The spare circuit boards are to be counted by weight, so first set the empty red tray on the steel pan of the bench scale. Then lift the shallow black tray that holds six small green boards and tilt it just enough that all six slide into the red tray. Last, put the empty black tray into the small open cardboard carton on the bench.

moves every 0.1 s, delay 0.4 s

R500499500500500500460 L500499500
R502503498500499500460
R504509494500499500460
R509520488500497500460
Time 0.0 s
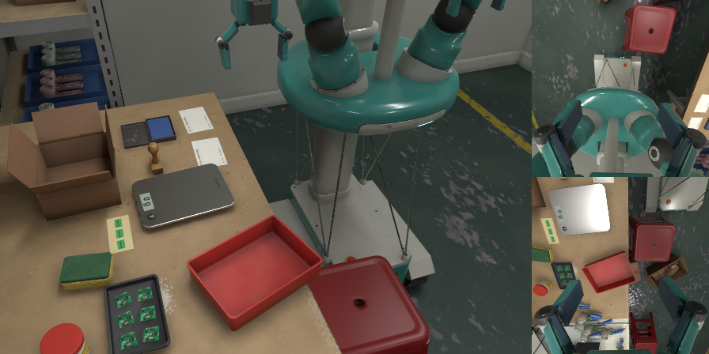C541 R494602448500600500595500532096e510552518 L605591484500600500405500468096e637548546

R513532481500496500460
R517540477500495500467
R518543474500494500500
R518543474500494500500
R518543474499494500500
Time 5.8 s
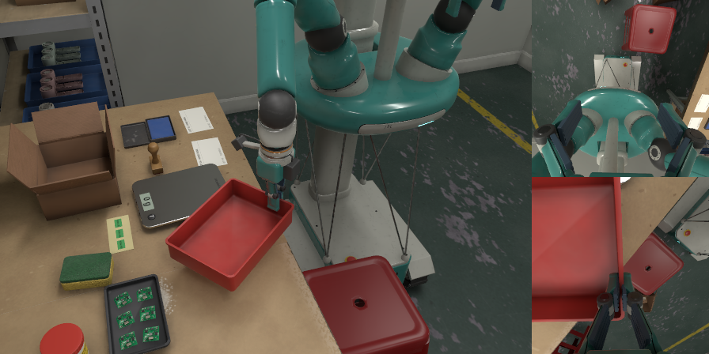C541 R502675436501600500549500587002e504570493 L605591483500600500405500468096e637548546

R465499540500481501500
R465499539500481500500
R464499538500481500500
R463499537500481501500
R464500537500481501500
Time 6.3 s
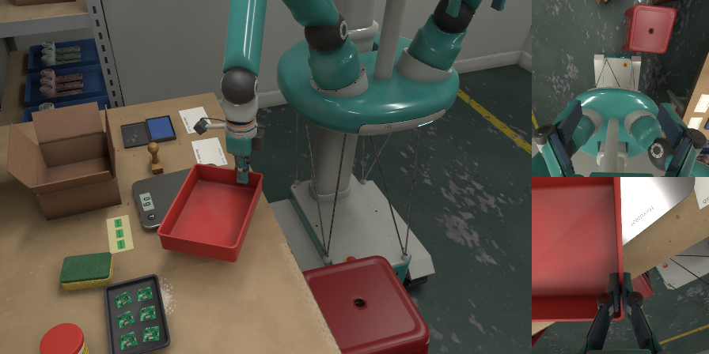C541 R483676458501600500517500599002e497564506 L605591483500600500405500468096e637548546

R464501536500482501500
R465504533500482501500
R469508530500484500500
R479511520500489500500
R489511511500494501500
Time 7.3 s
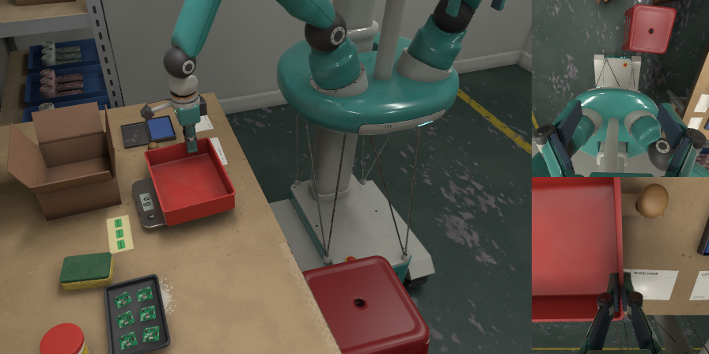C541 R452681489500600501463499593002e487567517 L605591483500600500405500468096e637548546

R501501498
R501504496499500500500
R501505497
R500503499499500500514
hold
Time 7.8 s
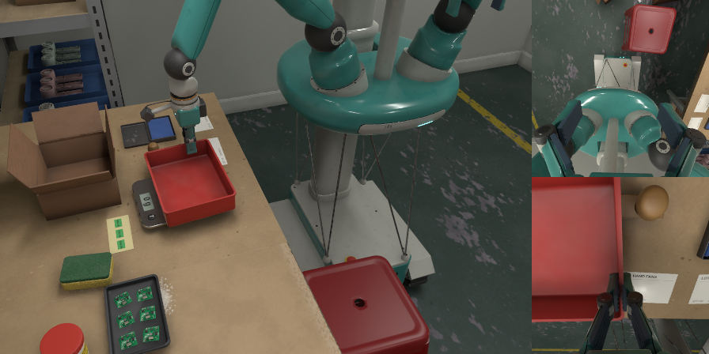C541 R452682489500600500462500593002e487567516 L605591483500600500405500468096e637548546

R500499500500500500500
hold
R500498500
R500491501
R500484501
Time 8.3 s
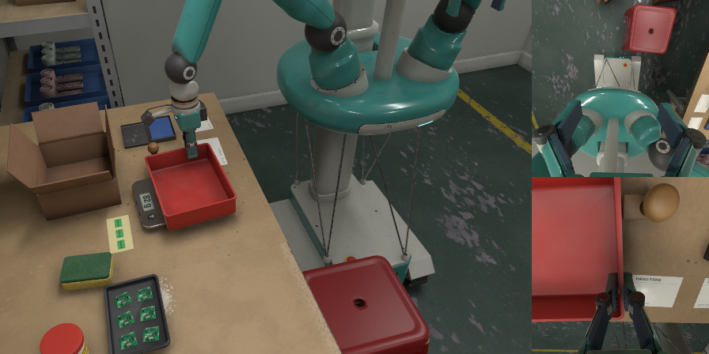C541 R453684488500600499462501593017e486568516 L605591483500600500405500468096e637548546

R500478500
R500476498
R499481494500500502500
R497489487499500504500
R494493474498501507500
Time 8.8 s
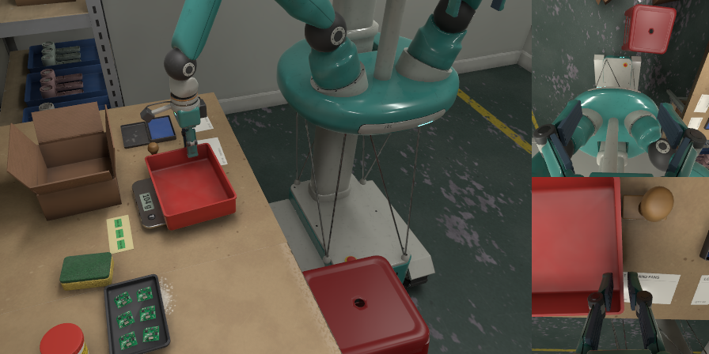C541 R453680488500600500462500593020e488565517 L605591483500600500405500468096e637548546

R491492462496501510500
R490493453495501512500
R489495449495501513500
R489497447495501513500
R489499447495501514500
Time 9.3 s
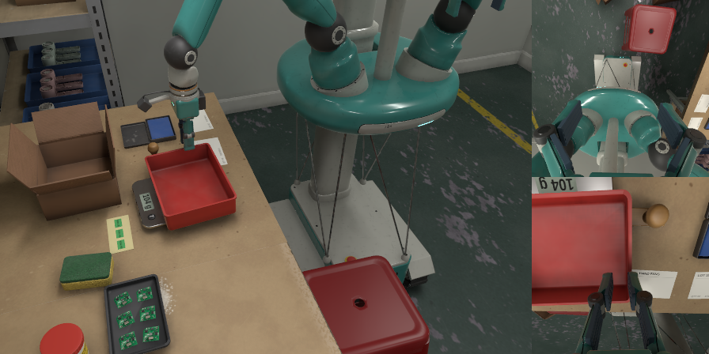C541 R451672480492600498463499593020e492563516 L605591483500600500405500468096e637548546

R489500447495501514500
R490502447494501514500
R490504448494501514500
R490506448494501514500
R491508449495501513500
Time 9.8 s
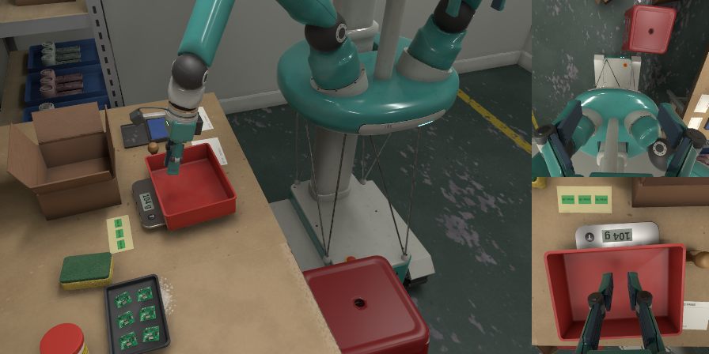C541 R445671452469594490465499593020e492570504 L605591483500600500405500468096e637548546

R492511449495501513500
R492514450495501514500
R493515450495501514500
R494515453495501513500
R494514457495501512500
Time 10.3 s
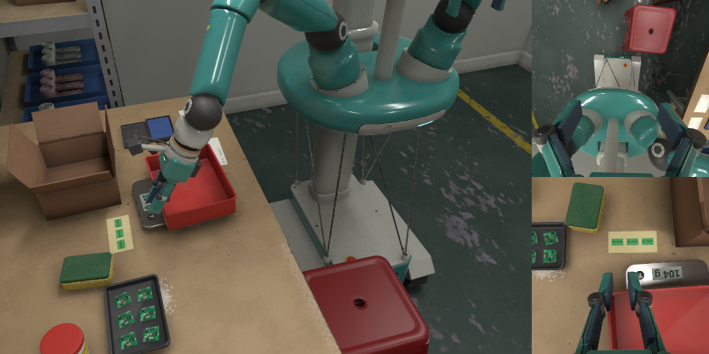C541 R441674424447583482466499594020e493585487 L605591483500600500405500468096e637548546

R495511469496501509500
R497507481498500506500
R498502492499500503500
hold
hold
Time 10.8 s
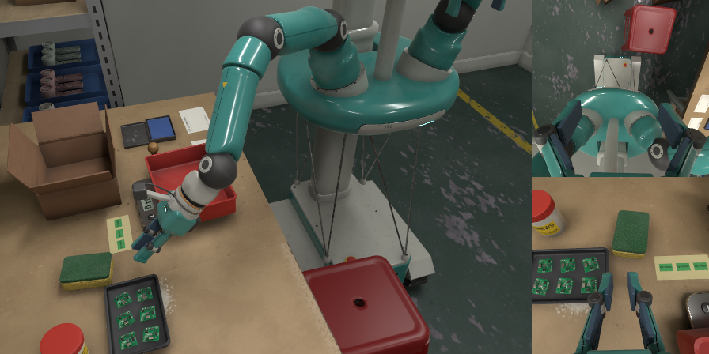C541 R438682399430567477468500595020e498609472 L605591483500600500405500468096e637548546

hold
hold
hold
R499499501
hold
hold
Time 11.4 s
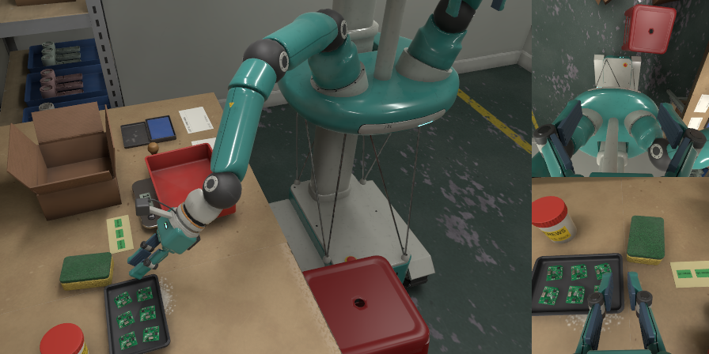C541 R437684396427565476469500595020e499613470 L605591483500600500405500468096e637548546

R500499500
hold
R500500500
R498505499
R495510498
R492516497
R491517496
R493512497
R496504499
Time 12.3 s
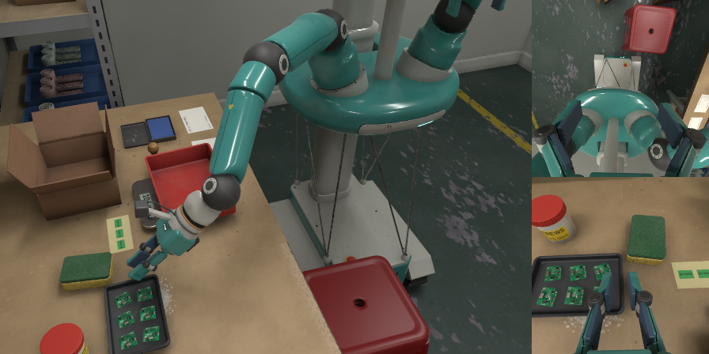C541 R436686395428565476469500595020e499616470 L605591483500600500405500468096e637548546

R498499500
hold
hold
R500499501500500501480
hold
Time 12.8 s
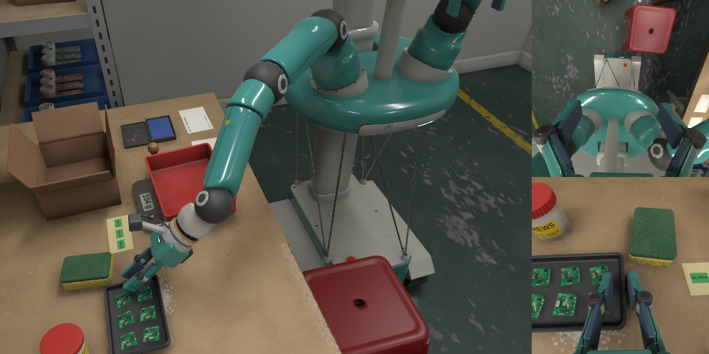C541 R433692394428565476469500595020e499624469 L605591483500600500405500468096e637548546

hold
hold
hold
hold
hold
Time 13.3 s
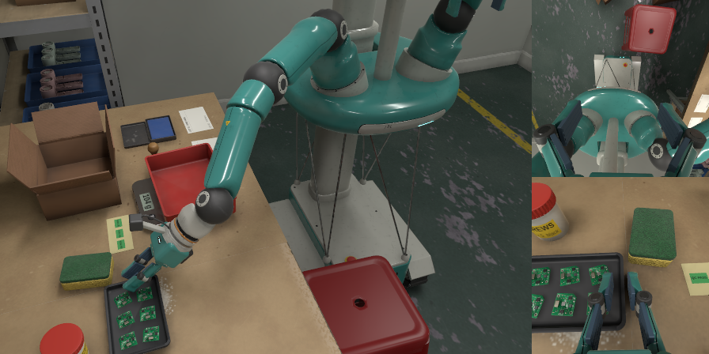C541 R433692394427564476469500595012e499624469 L605591483500600500405500468096e637548546

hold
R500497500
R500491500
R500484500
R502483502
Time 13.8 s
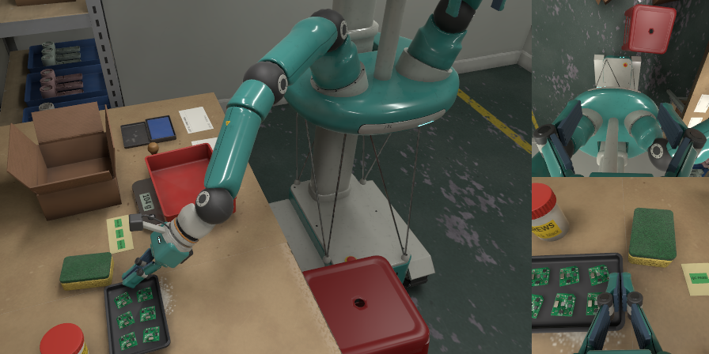C541 R433692394427564476469500595002e499624469 L605591483500600500405500468096e637548546

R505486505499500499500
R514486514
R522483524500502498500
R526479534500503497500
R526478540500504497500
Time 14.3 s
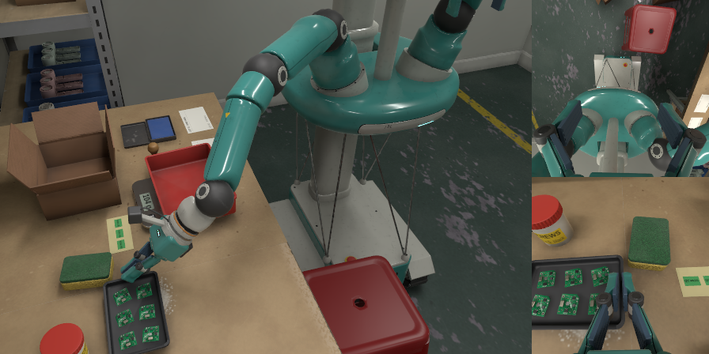C541 R434686395427564476469500595004e499617470 L605591483500600500405500468096e637548546

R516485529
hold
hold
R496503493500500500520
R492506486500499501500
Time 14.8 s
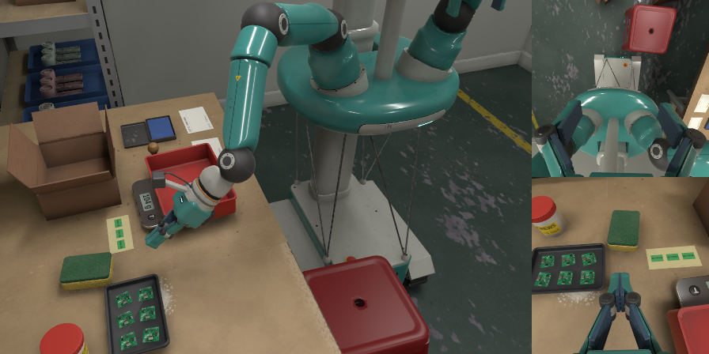C541 R446677410428566478472502596000e499593478 L605591484500600500405500468096e637548546

R486513476501499502500
R482517468501498502500
R484515472
R489509481500499501500
R494503491
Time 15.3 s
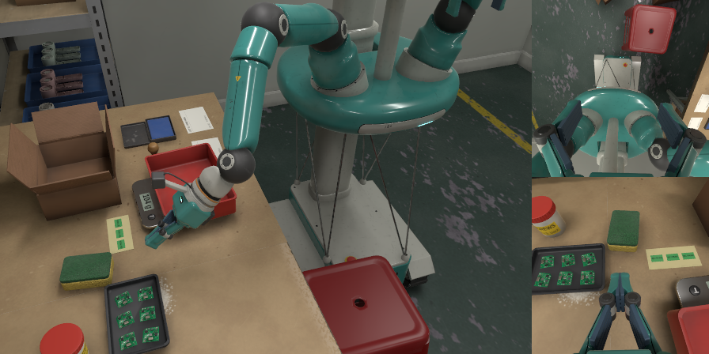C541 R442680404428566478472501596003e499600474 L605591484500600500405500468096e637548546

hold
hold
hold
R497505499
R493512498499499501500
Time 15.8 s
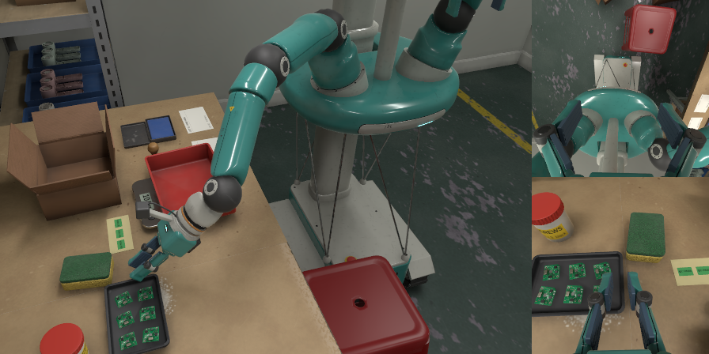C541 R437685395427565478470500595020e500615470 L605591483500600500405500468096e637548546

R492515498
R493510498
R495506498
R496504499
hold
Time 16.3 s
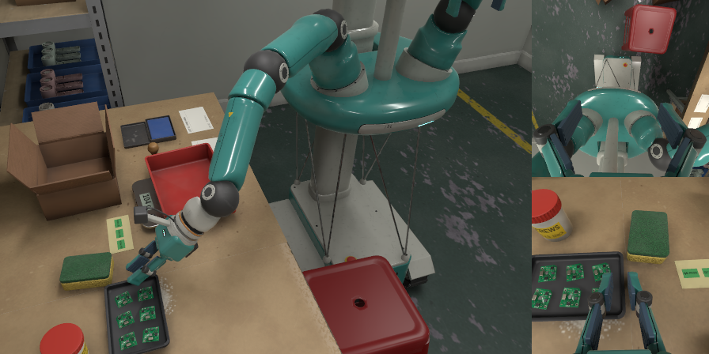C541 R435690395427564476469500595020e499620469 L605591483500600500405500468096e637548546

R499500500
hold
hold
hold
R499499501500500500480
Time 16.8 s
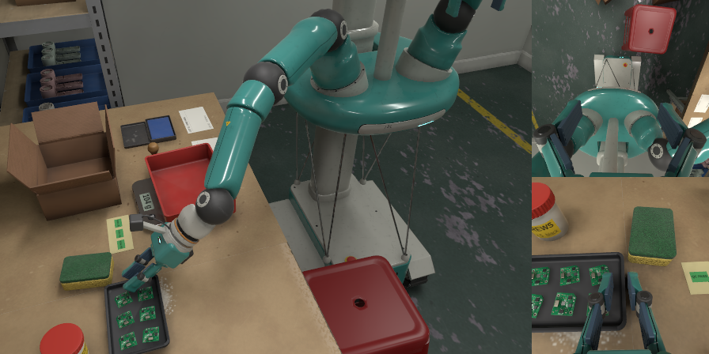C541 R434692394427564476469500595020e499625469 L605591483500600500405500468096e637548546

hold
hold
hold
hold
hold
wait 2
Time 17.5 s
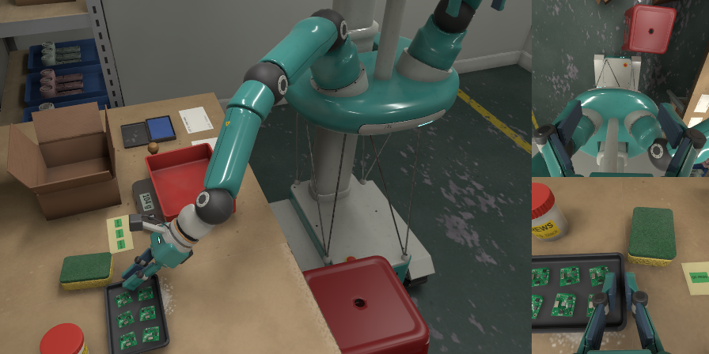C541 R433692394427564476469500595003e499625469 L605591483500600500405500468096e637548546

R500497500
R500495500
R500491500
R500488500
R500489501
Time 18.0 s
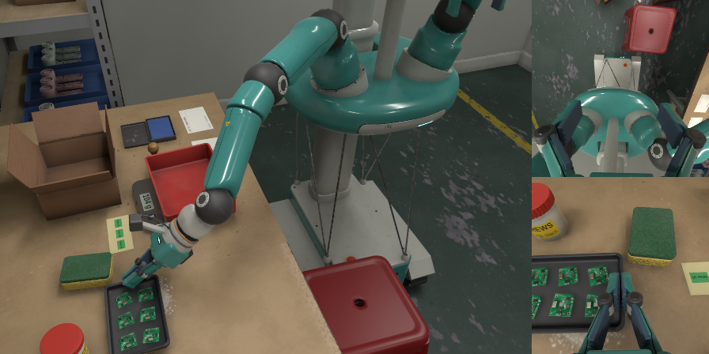C541 R433692394427564476469500595002e499625469 L605591483500600500405500468096e637548546

hold
hold
R500499500
hold
R500496500
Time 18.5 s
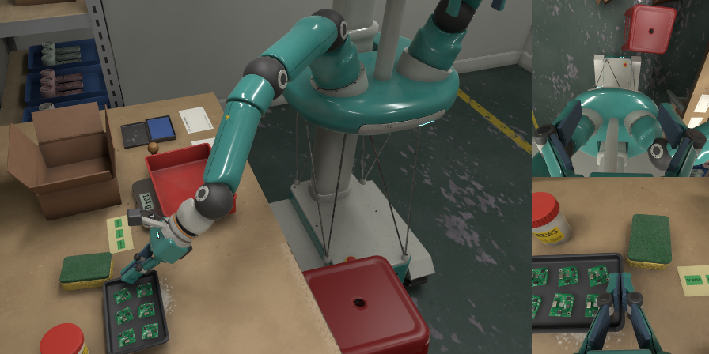C541 R433688394427564476469500595002e499621469 L605591483500600500405500468096e637548546

R501492500
R504489503
R509489507
R515487516499501499500
R522483527499502498500
R526479536499503497500
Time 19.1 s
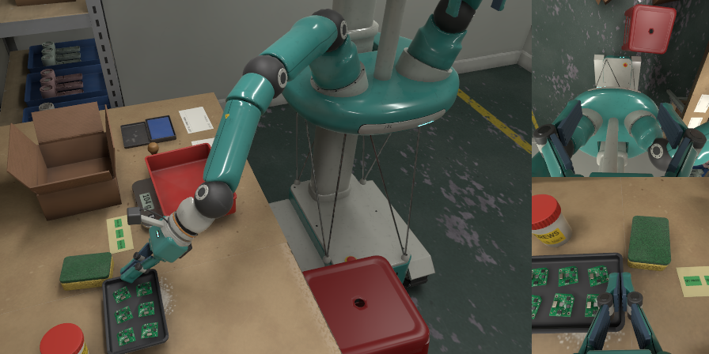C541 R434687394427564476469500595002e499619470 L605591483500600500405500468096e637548546

R525478542500504497500
R523479545501505497500
R522481546501505497500
R520484548500505497500
R519488550500505497500
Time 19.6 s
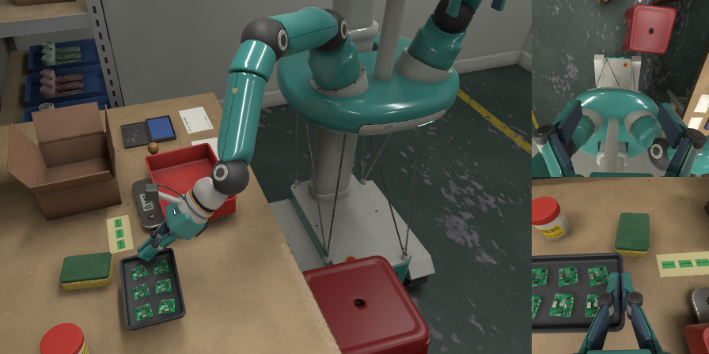C541 R444679407428565477472502596002e499594477 L605591483500600500405500468096e637548546

R519491550501505497500
R518494551502506497500
R518496551502506496500
R517497552501506496500
R517498552501506497500
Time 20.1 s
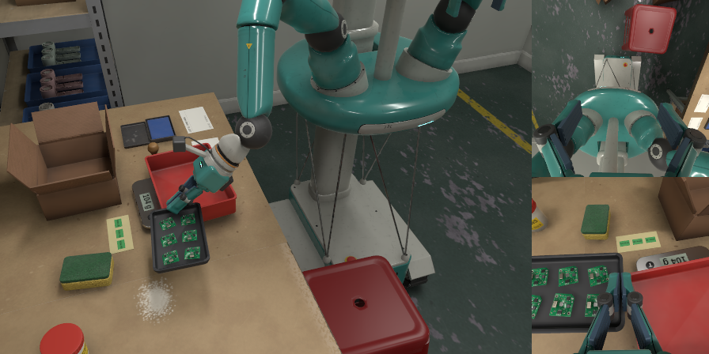C541 R455671432430569483479503598002e500575490 L605591483500600500405500468096e637548546

R517499552502506497500
R517499551502506497500
R516499549502505497500
R513500541501504497500
R509500529501504498500
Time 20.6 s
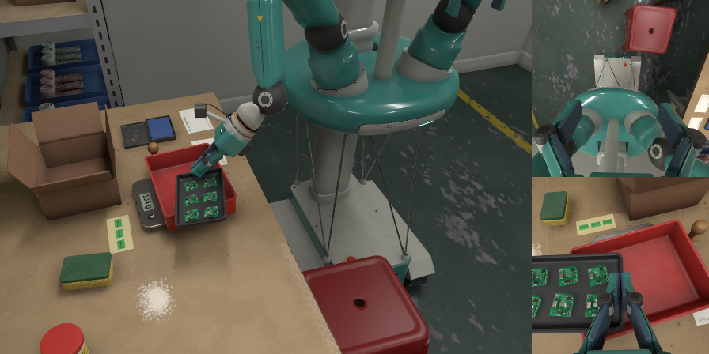C541 R464670458433573490488502599002e502564502 L605591483500600500405500468096e637548546

R505499516
R502499506
hold
hold
hold
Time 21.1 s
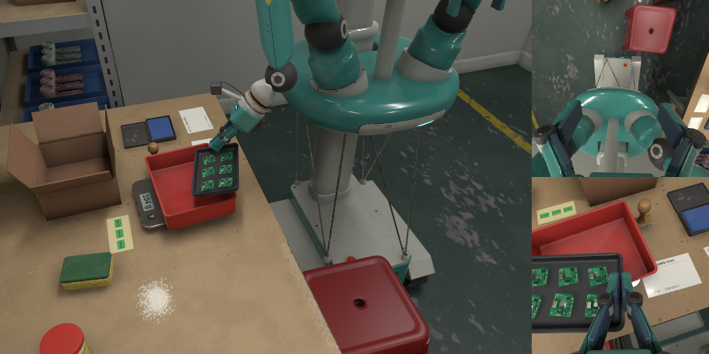C541 R471670479435576497496500600002e503559509 L605591484500600500405500468096e637548546

hold
hold
hold
R501498500
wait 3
R498499501500500495500
R497498501500500490500
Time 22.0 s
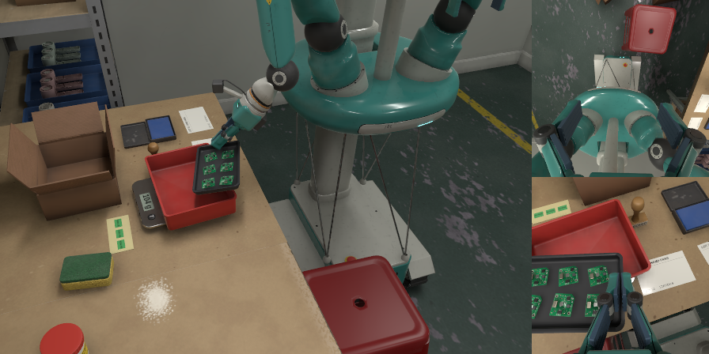C541 R472670479435576498496500600002e503559509 L605591483500600500405500468096e637548546

R495498501500500485500
R494498500500500482500
R493498500501500481500
R493499500501500481500
R493499499500500481500
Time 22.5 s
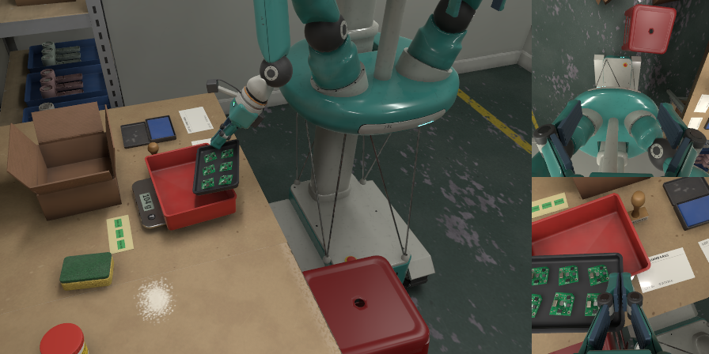C541 R471670480446584498496500600002e503557514 L605591483500600500405500468096e637548546

R492500500500500481500
R492501500500500481500
R493502500500500481500
R493502499500499480500
R493502500500499480500
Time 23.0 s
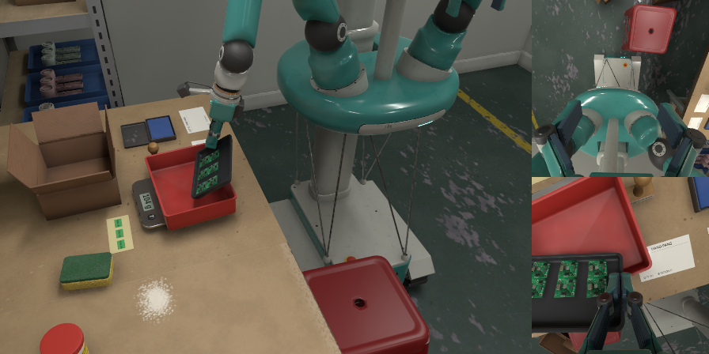C541 R466670480478597500497500600002e500556519 L605591483500600500405500468096e637548546

R493502499500500480500
R493503499500500480500
R492503499500500481500
R491503500500500481500
R492503501500500481500
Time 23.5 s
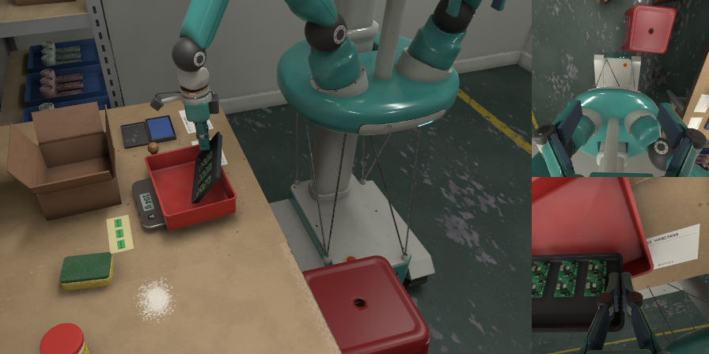C541 R462672479513599501497500600002e491564516 L605591483500600500405500468096e637548546

R492504501500500481500
R492505500501500481500
R492505500501500481500
R494504500500500484500
R495503500500500487500
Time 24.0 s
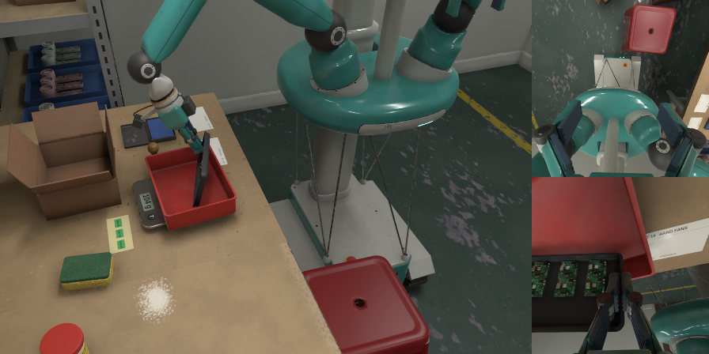C541 R458674479547588501496501600002e478579511 L605591483500600500405500468096e637548546

R497501500500500490500
R497500500500500492500
R497494501500500495500
R498488501500500496500
R499482500
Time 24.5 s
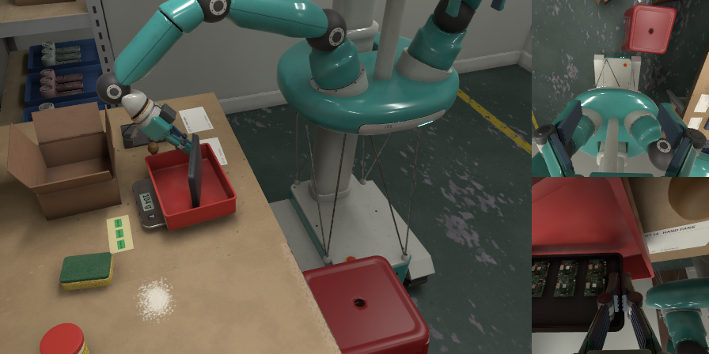C541 R455676479569572502496500600002e468598508 L605591483500600500405500468096e637548546

R500481500500500498500
R500486500
hold
hold
hold
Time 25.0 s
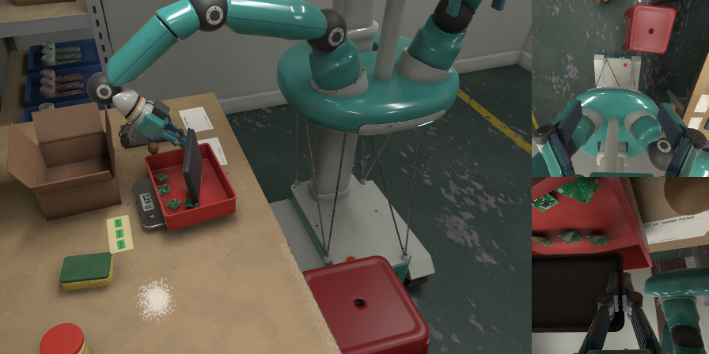C541 R454670479574567502496500600002e467599508 L605591483500600500405500468096e637548546

R501493502500500503500
R500486505499500507500
R494476507497500513500
R485469507496500517500
R473465505496499519500
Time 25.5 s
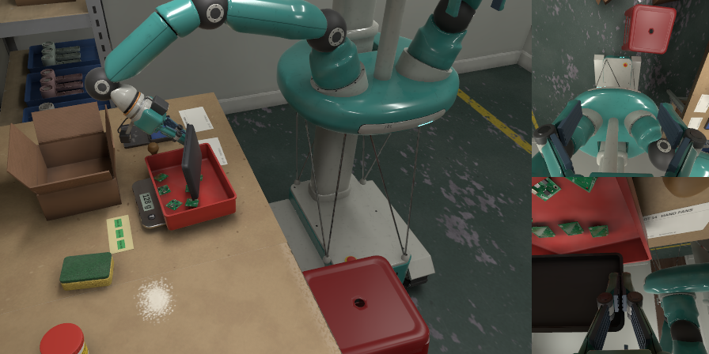C541 R454669479573568503496500600002e468597509 L605591483500600500405500468096e637548546

R463464503497498519500
R455466501497498519500
R451469500498498519500
R449473499498497519500
R448477499498497519500
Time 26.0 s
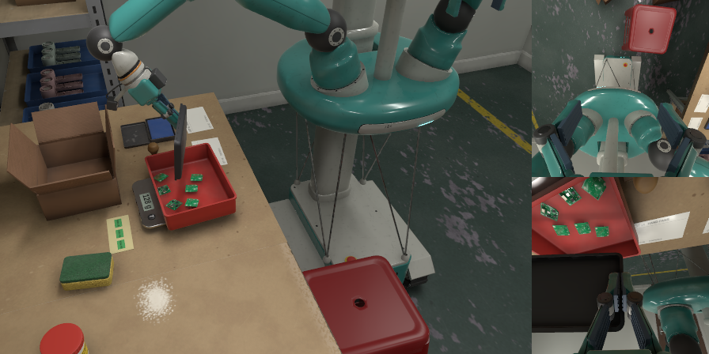C541 R443653482550587499494505600002e475581514 L605591483500600500405500468096e637548546

R448484499498497519500
R449491499498498519500
R453499499498498520500
R456505500498498520500
R459510501498498520500
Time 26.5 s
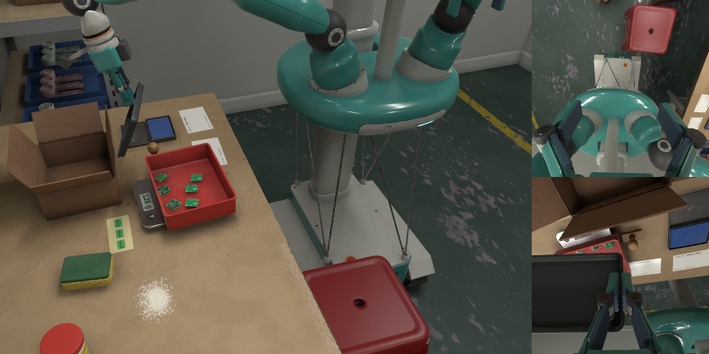C541 R417640481518598497488506599002e471587514 L605591483500600500405500468096e637548546

R461514502498499520500
R463515503498499520500
R464516503498498521500
R465517502498498520500
R468517502498499519500
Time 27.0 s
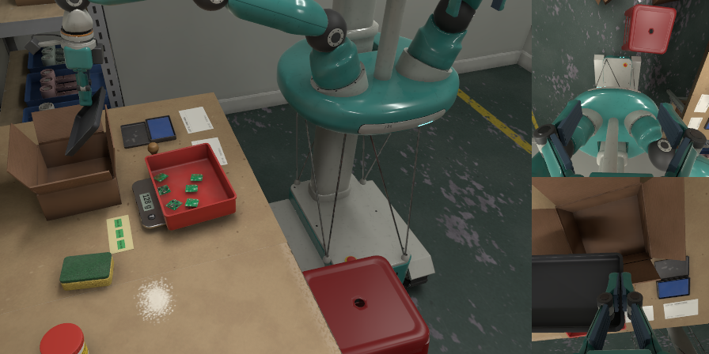C541 R394643481483598493483504598002e470589514 L605591483500600500405500468096e637548546

R475514502498499515500
R483510502499499511500
R492505501
R498502500500500502500
hold
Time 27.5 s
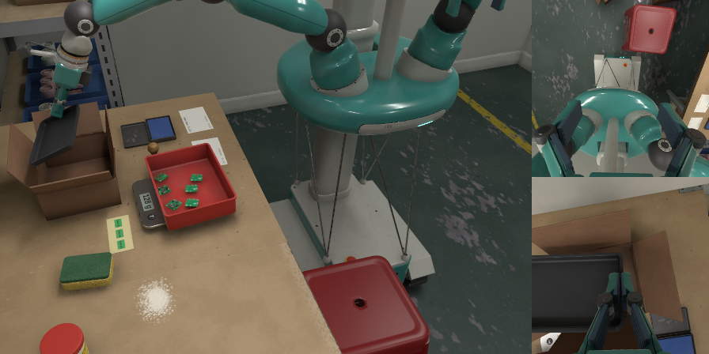C541 R377651482452587490480501598002e470587516 L605591483500600500405500468096e637548546

hold
R501506502501498500500
R501516503502496500500
R501530504504494501500
R501539504505493502500
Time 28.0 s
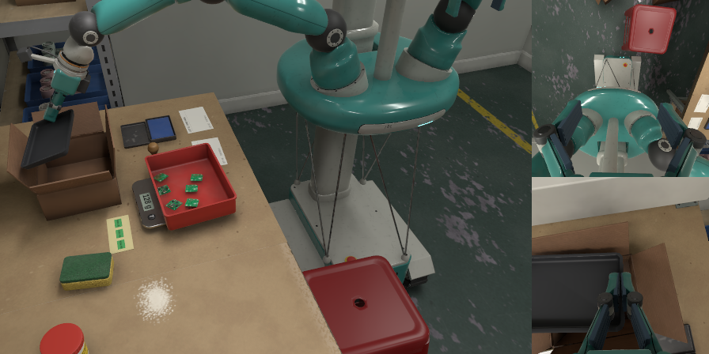C541 R374653482447584489479500598002e470588516 L605591483500600500405500468096e637548546

R500545502504493501500
R498543499502495501500
R498537496501498500500
R498528494500499499500
R499519496
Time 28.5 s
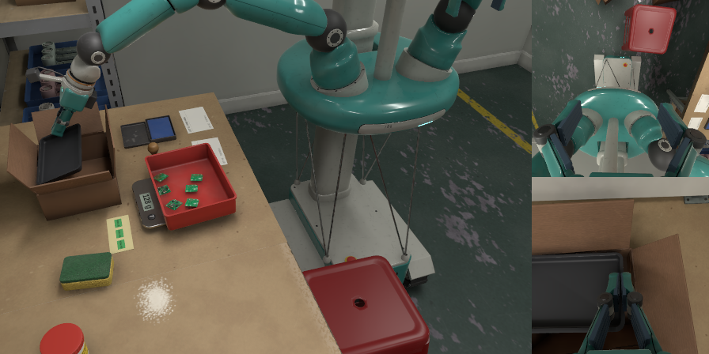C541 R375669484447584489469493595002e467593515 L605591483500600500405500468096e637548546

R500513499
R500511501
R500512501
R500509501
R501504501
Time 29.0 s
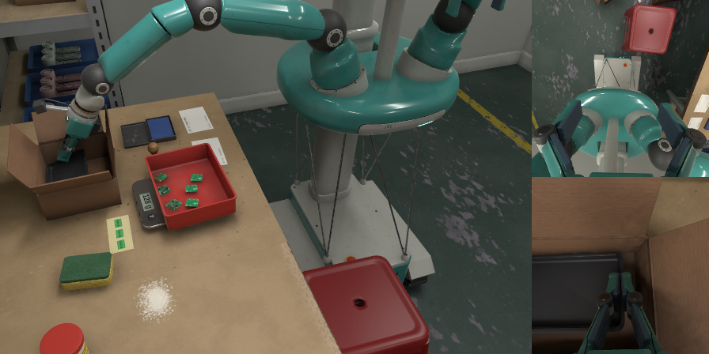C541 R374684482448584489467492594002e464603514 L605591483500600500405500468096e637548546

hold
hold
R500500500502500500510
R500500500502500500508
hold
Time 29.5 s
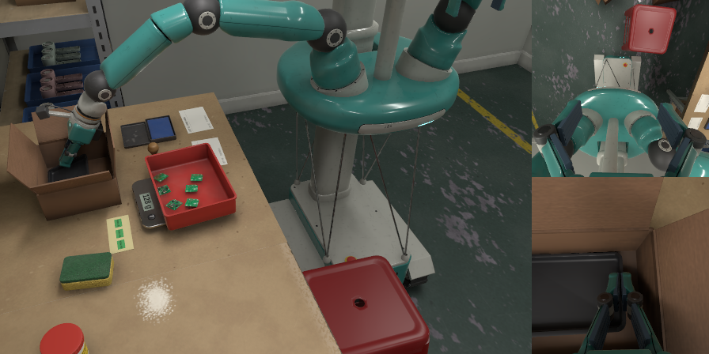C541 R374688482447584488468494594002e463605514 L605591483500600500405500468096e637548546

hold
hold
hold
hold
hold
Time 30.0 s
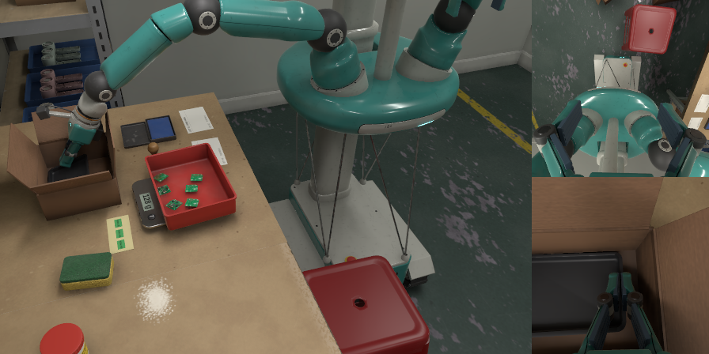C541 R374688482447584488468493594002e463605514 L605591484500600500405500468096e637548546

R500497500
R501490499500500499500
R503480498
R508465498500501499500
R513454500500502499500
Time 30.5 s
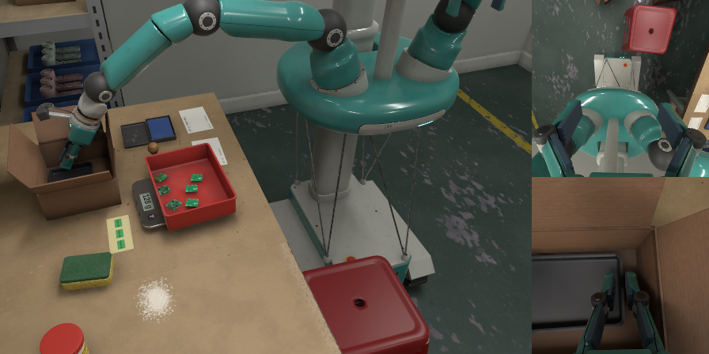C541 R374688482447584489468492594014e463605513 L605591483500600500405500468096e637548546

R517446503499502499500
R519446506
R520447507499501500500
R520451507499501501540
R516462506499501500540
